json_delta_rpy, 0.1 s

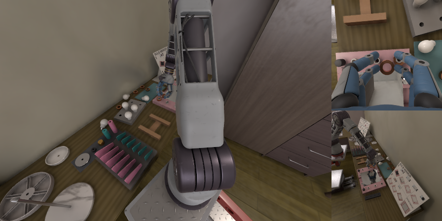R 742 -300 89, -6 38 -92, 99 17 1, 33, tips 18 -24 147, 18 24 147, -18 26 147, -18 -25 147. Base. Camera 296 133 571, 49 -50 -72, -71 -70 0

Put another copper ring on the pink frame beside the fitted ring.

{"arm": {"position": {"x": -5.5, "y": 1.6, "z": -5.6}, "rotation": {"roll": -0.1, "pitch": 0.0, "yaw": 0.7}}}
